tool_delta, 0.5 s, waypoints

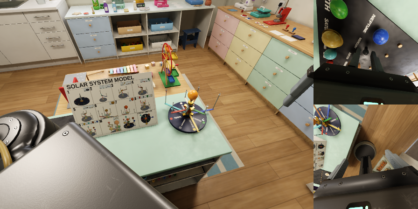R 327 210 167, 0 100 0, 81 0 -59, 110. L -731 642 193, 22 97 13, -54 0 84, 30. Base. Head 36 48. Camera 682, 0 74 67, 100 0 0

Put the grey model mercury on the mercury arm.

R500501500 L502500505500500500478 B500500500
